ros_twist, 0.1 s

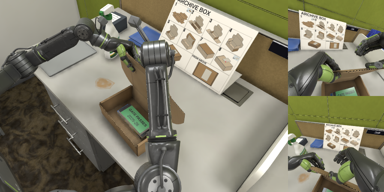R 615 -2 278, -2 57 -82, 100 -1 -3, 37, tips 18 21 124, 21 72 125, 4 73 125, -12 73 122, -28 75 109. L 616 68 203, -7 -78 -62, -99 0 12, 2, tips 14 -32 126, 21 -47 124, 4 -52 124, -13 -52 122, -28 -53 110. Base. Camera 199 -419 781, 45 47 -76, 73 -68 1

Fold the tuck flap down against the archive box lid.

right_twist: {linear: {x: -0.042, y: -0.003, z: -0.108}, angular: {x: -0.03, y: 0.46, z: 0.07}}
right_gripper: {position: 0.059}
right_thumb: {thumb_x: -0.007, thumb_y: 0.017, thumb_z: 0.011}
right_index: {index_x: 0.000, index_y: -0.043, index_z: 0.000}
right_middle: {middle_x: 0.000, middle_y: -0.032, middle_z: 0.000}
right_ring: {ring_x: 0.000, ring_y: -0.025, ring_z: 0.000}
right_little: {little_x: 0.000, little_y: -0.035, little_z: 0.000}
left_twist: {linear: {x: 0.000, y: 0.000, z: 0.000}, angular: {x: 0.00, y: 0.00, z: 0.00}}
left_gripper: {position: 0.000}
left_thumb: {thumb_x: -0.003, thumb_y: -0.038, thumb_z: -0.031}
left_index: {index_x: -0.003, index_y: 0.011, index_z: -0.012}
left_middle: {middle_x: 0.000, middle_y: 0.000, middle_z: 0.000}
left_ring: {ring_x: -0.004, ring_y: 0.005, ring_z: -0.009}
left_little: {little_x: 0.005, little_y: 0.014, little_z: -0.013}
cmd_vel: {linear: {x: 0.000, y: 0.000}, angular: {z: 0.00}}
